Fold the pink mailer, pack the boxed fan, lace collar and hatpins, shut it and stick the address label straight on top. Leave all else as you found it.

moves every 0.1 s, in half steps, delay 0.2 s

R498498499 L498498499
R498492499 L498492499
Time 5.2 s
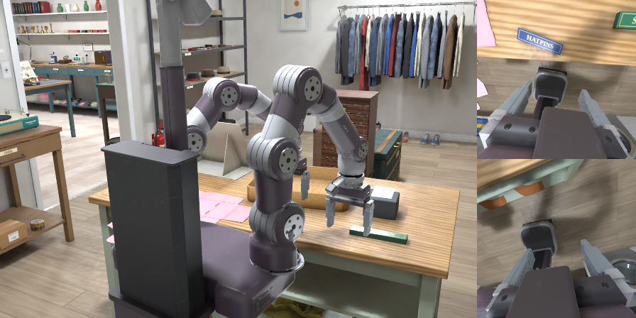C517 R575642532501600500582500443094e534538500 L542644598499600500582501442094e489552570

R498480499e500482500 L498480499e500482500
R498462499e500464500 L498462499e500464500
R498448499e498452499 L496448499e498452499
R496448499e497454497 L496448499e498454499
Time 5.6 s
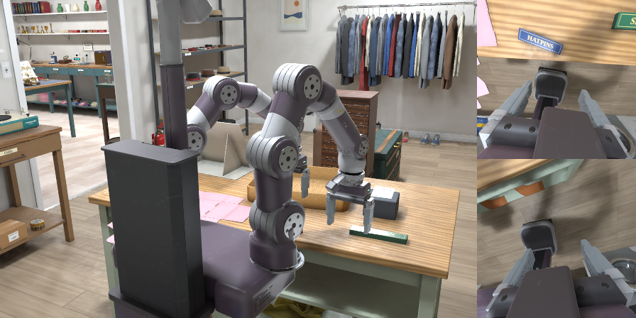C517 R575639532500600500582500443094e534537500 L542641599499600500582501442094e489551570

R496450499e497454497 L498450499e498454499
R498458499e501456502 L498458499e502458501
R498472499e509462506 L498472499e503464503
hold
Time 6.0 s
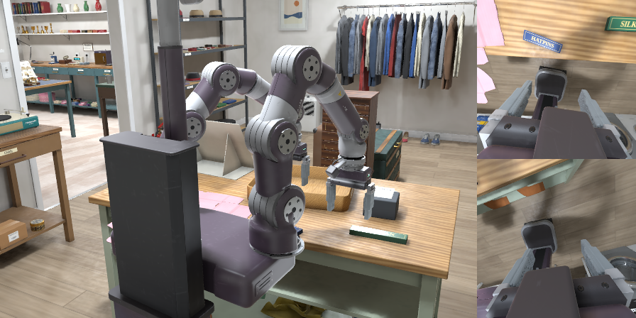C517 R575628532501600500582500443094e533528500 L542631598499600500582501442094e489542570

hold
hold
hold
hold
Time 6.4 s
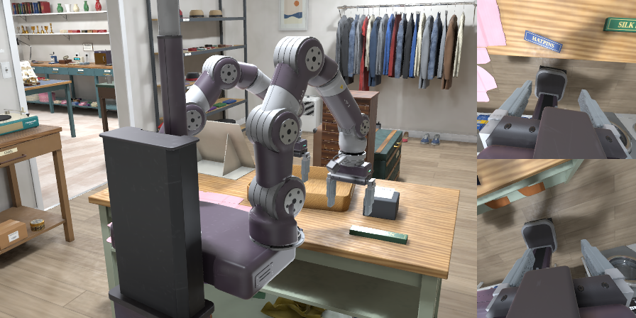C517 R575626532500600500582500443094e534523501 L542629599499600500582501442094e489537570

B499502500
B498509502
B495521504
B492533506
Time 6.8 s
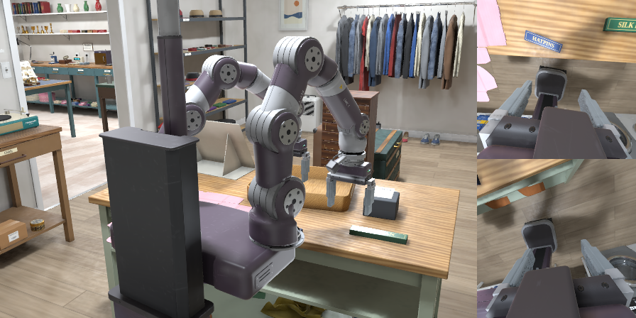C517 R574626532500600500582500443094e534523501 L542629599499600500582501442094e489537570

R489494503 B489544507
B487552509
B485558510
B483563511
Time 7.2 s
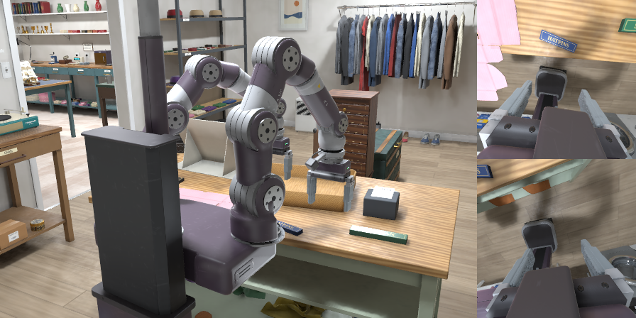C517 R559626540500600500583500445094e522523506 L525629605499600500583501444094e476537575

B482566511
B483566511
B484563511
B485560511
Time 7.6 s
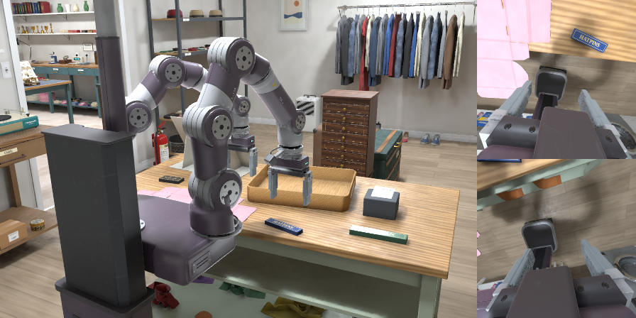C517 R533626551500600500585500447094e497523516 L497629616499600500584501447094e449537584

B486553509
B489544508
B491535506
B494523504
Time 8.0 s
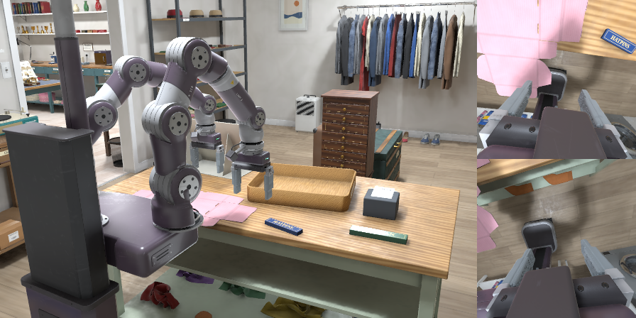C517 R508626562501600500586499450094e473523526 L470629626499600499586500449094e423537592

B497511502
B499506500
B500509498
B499517497
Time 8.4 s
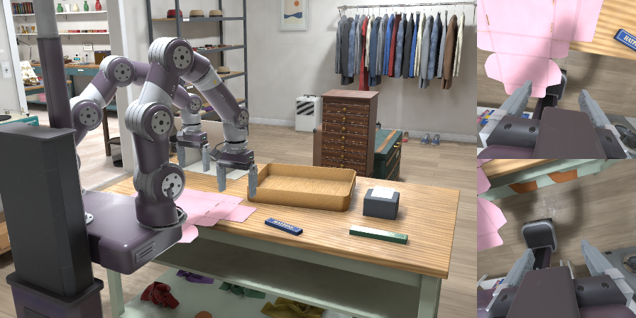C517 R499626565501600500587499451094e462523530 L460628628499600500587500450094e411537595

B498525495
B497534494
B496541493
B495548491
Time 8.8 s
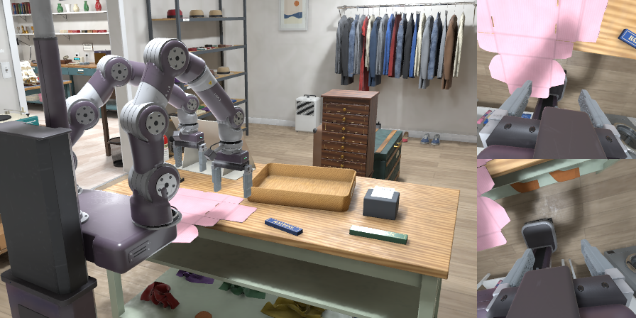C517 R493626567500600500586500450094e456523532 L455629631499600500586501449094e406537598

B495554490
B495560489
L496498501 B495564489
B495568488
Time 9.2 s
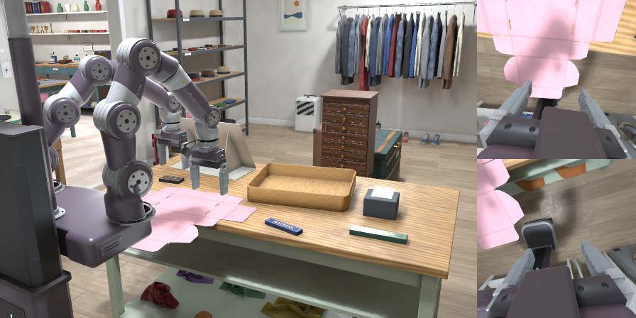C517 R475626574500600500585500447094e439523539 L439629638499600500585501447094e390537606

B494571487
B494572487
B494574487
B494573487
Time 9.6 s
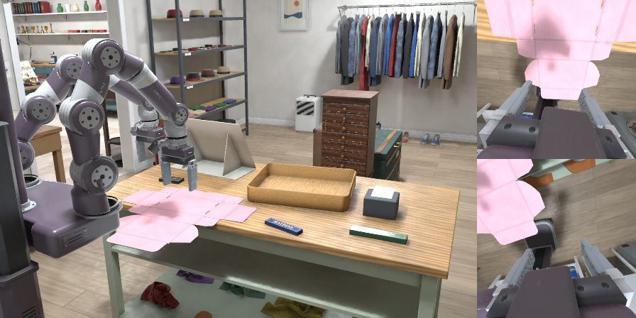C517 R451626584500600500583500444094e414523550 L417629650499600500583501444094e368537618

B494575486
B494571487
B494569488
B494566489
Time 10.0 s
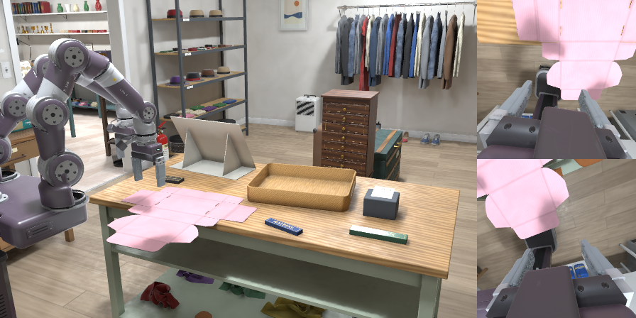C517 R425626595501600500581500441094e387523563 L394629662499600500580501441094e343537633

B495561489
B495557490
B496550491
B496543492
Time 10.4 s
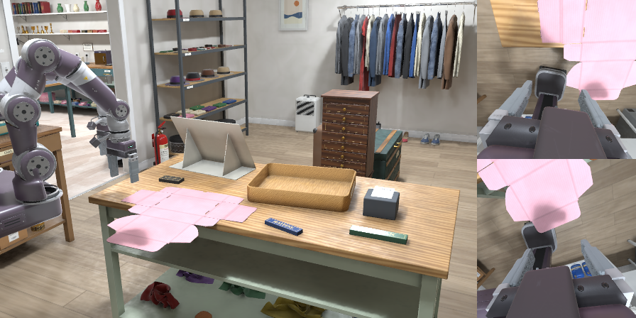C517 R402626606501600500579500439094e363523575 L373628674499600500578501438094e322537647

B497537493
B497529495
B498520496
B499512498
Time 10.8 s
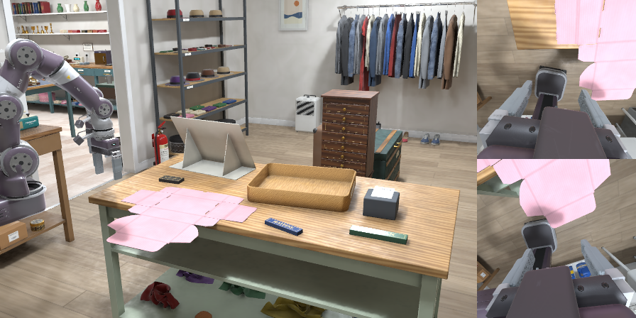C517 R389626613501600500578499437094e347523584 L362629681499600500577500436094e307537657

B500506498
B502507493
B505514482
B508524470
